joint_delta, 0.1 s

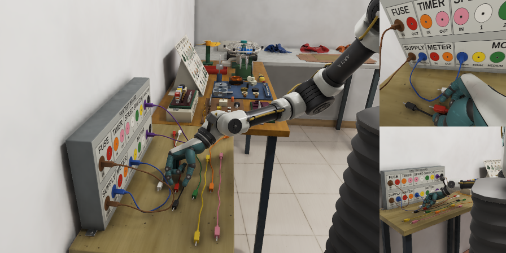R joints -5 36 91 53 -31 39, 484 -383 20, 38 60 -71, 85 -53 0, 13, tips 16 27 125, 15 66 126, 6 43 74, -10 40 66, -22 39 60. Torso joints 396. Base. Camera 752 303 532, -37 -83 -42, -91 41 0

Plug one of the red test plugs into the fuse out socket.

R508490481511504475501t501500500i500500500m499500500r500500499l500500500 B500500500
